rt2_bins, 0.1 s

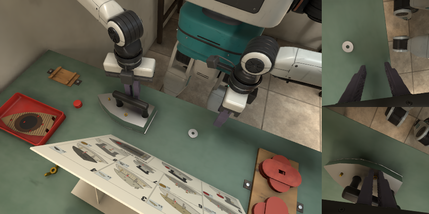R 402 -122 53, 4 1 -100, -39 92 0, 10. L 310 148 54, 0 0 -100, -99 -13 0, 46. Base. Camera 666 118 580, -46 -24 -86, -52 85 4

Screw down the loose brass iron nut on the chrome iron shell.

0 128 130 128 127 128 84 254 128 128 128 128 128 128 164 128 128 128
